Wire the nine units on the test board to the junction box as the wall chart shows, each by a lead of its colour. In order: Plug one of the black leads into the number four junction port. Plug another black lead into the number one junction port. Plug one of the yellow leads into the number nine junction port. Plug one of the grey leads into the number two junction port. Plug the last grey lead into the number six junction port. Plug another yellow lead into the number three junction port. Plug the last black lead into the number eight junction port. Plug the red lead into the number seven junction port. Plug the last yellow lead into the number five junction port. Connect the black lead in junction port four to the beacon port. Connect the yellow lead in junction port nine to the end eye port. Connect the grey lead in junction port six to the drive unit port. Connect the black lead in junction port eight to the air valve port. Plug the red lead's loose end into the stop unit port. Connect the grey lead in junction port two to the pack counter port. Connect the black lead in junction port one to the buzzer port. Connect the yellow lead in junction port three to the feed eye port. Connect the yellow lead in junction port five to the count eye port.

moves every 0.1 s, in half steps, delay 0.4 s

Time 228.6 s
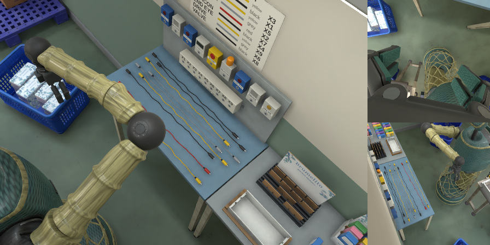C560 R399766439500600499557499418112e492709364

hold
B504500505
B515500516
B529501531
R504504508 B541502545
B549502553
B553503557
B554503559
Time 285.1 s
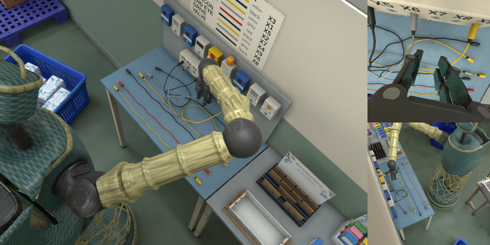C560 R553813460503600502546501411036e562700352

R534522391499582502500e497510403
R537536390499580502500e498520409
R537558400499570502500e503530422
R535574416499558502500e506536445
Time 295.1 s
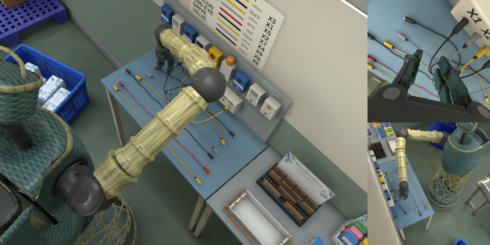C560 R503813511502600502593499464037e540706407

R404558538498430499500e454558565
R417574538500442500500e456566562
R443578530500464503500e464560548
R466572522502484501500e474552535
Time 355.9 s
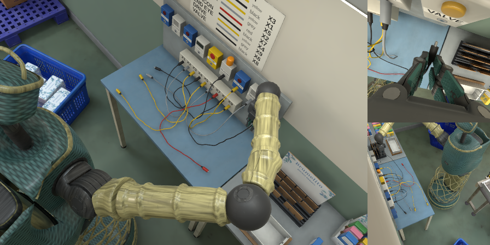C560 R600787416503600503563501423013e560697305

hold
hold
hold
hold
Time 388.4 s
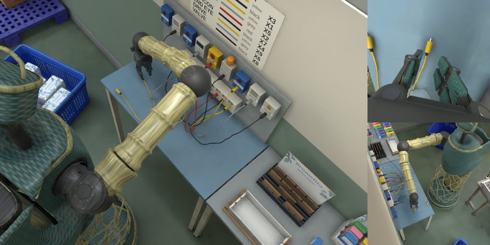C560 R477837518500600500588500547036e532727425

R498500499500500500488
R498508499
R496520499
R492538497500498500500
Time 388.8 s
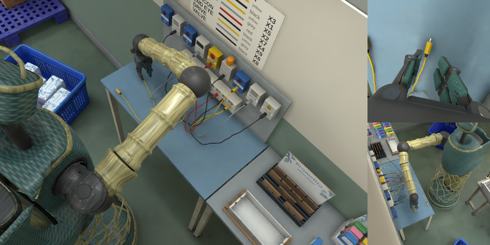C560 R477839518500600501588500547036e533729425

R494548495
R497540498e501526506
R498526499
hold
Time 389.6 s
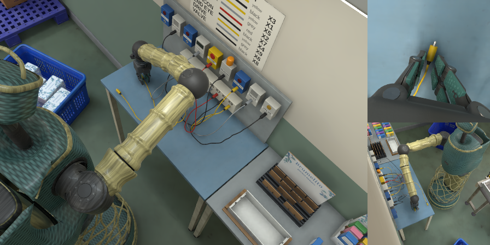C560 R476850518500600501588500548024e532734427

hold
hold
hold
hold
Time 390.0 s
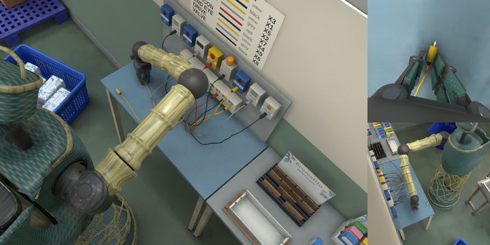C560 R476850518500600501588500548019e532735427

R500488500
R500472500
R499446502500504500500e504470488
R498422503500512500500e504460485
R500398510502532501500e496440485
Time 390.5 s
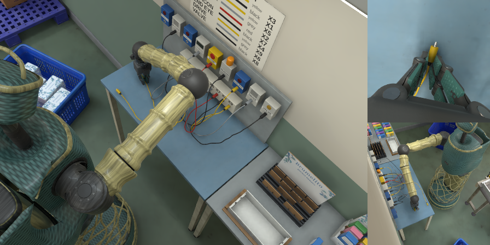C560 R476850518500600501588500548013e532735427

R499384514502552501500e486424485
R500376517500568500500e481422486
R500378517500576500500e475422486
R501382518503580500500e471422486
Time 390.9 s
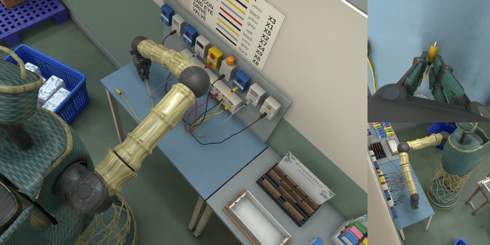C560 R476839518500600501590499544013e532728425

R502388521501580498500e466430489
R509396534501576498500e460442497
R518410553503572500500e456458509
R531438575502562501500e453488530
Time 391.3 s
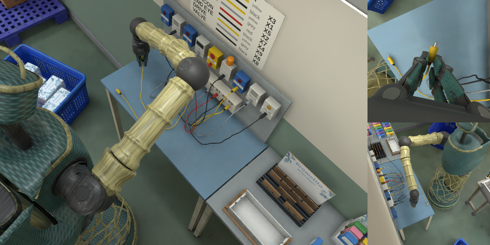C560 R476812522500600502600500497013e528711421

R542468591500550500500e453518547
R542496588501532498500e459538552
R538514576e468544546
R526514552504502498500e478534533
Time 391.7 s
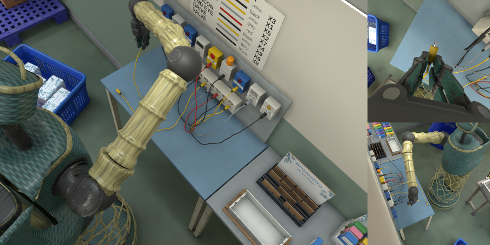C560 R479789529502600503581500441013e520698421

R516508532e486522519
R508504513e496512509
hold
hold
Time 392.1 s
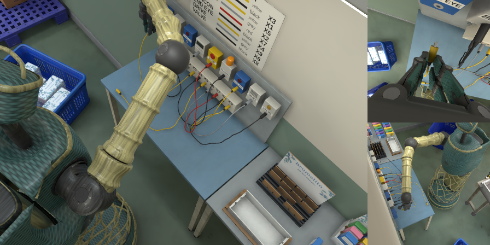C560 R488786548502600501563499423013e511705432

hold
R507500510
R513500520
R516502519
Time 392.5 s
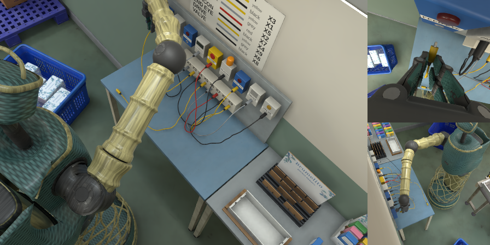C560 R490787552503600503563500423013e509708434

R515502516
R514498511500500500500
R511498508
R513500510
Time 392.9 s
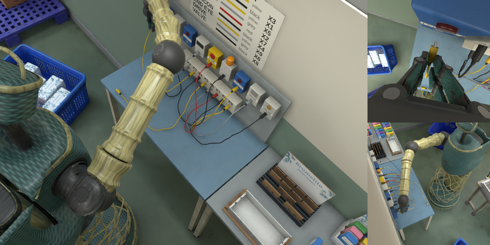C560 R491787554503600503564500423013e508710436

R516500512
R515500514
R515500514
R513502510
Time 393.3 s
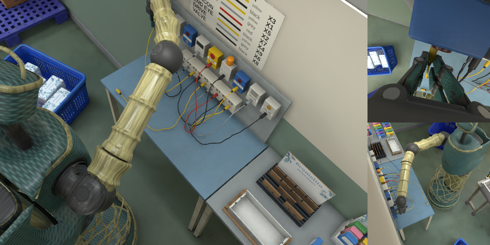C560 R494787557503600502564500423013e507712438

hold
R503502502
R500502497
R498502496
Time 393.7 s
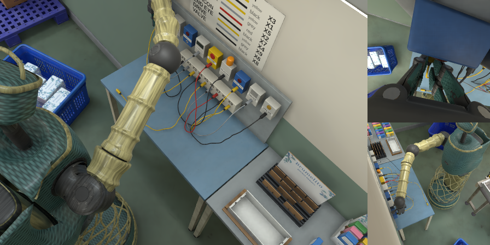C560 R496787559502600502563500423013e505714439

hold
hold
R500500500498502499514
R502498501
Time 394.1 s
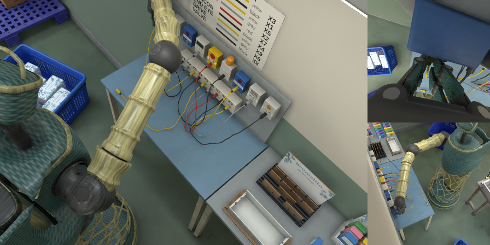C560 R496787559503600503564500423013e506713438

R502498501500500500500
R500498500
R493490492
R484478485e508484489
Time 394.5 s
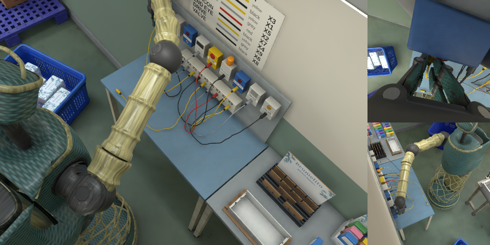C560 R496787559503600503563500423014e506713438

R465464469e512464477
R451456451500498500509e516444465
R438466426500488500500e526436452
R426486408499474502500e535440443
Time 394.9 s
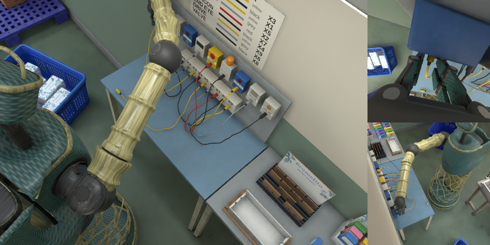C560 R496786558503600503563500423028e506712438

R422500397496458502500e537450443
R420502393496448502500e538460446
R418504392497440500500e537470450
R417504391496432502500e534480458
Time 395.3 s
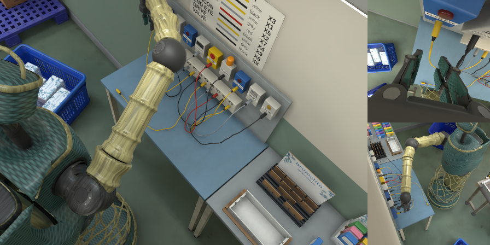C560 R485778548504600503566500425037e510701430

R420518390494428501500e532494467
R425536397494426501500e531508478
R436566412496428502500e531528495
R451596429496430502500e528550513
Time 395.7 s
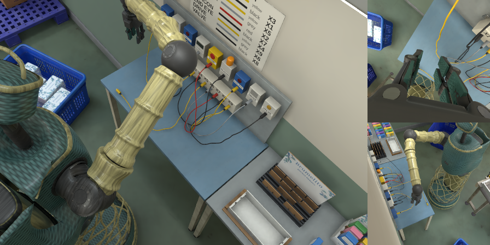C560 R468779525503600504589499455037e518691418

R472618454494434501500e525570526
R489630474496438502500e522580534
R497634488497446500500e518584536
R502632491499458502500e511582536
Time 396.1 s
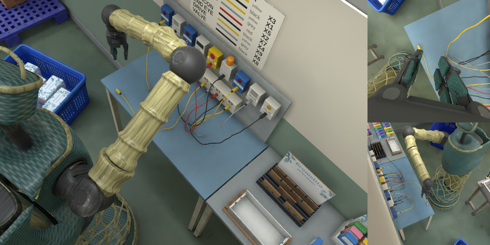C560 R451787502501600503600499508037e524692413

R502618494499476502500e506568529
R502598497500490500500e499554524
R501566498e498536516
R501538498e498520509
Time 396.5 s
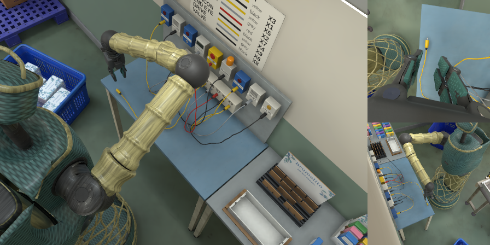C560 R448815495500600501585499553037e528708420

R501516498e500508503
hold
R500500500
hold
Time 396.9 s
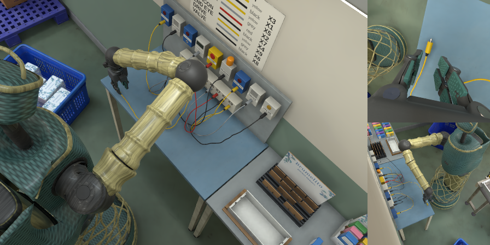C560 R448836494499600500578500563037e529721426

R498500499500500500488
R497508498
R497520498
R495536496500498500500
R494546495e495528514
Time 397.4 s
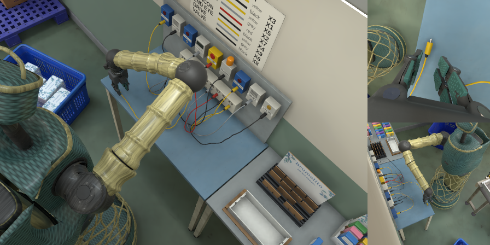C560 R448839494499600501578500562037e529722426

R497542498e496526512
R498528499e501518506
R500512500
R500502500
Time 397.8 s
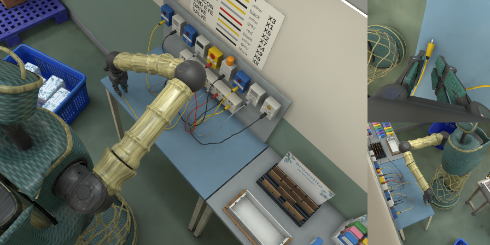C560 R448843493499600500578500563025e528724428

hold
R500500500500500500476
hold
hold
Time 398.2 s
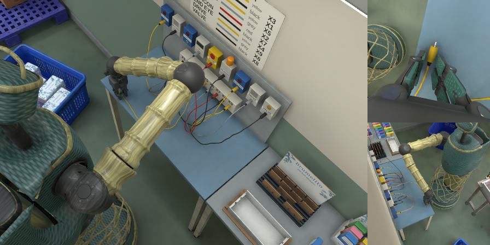C560 R447850493499600500578500563025e527728429

hold
hold
hold
R500488500
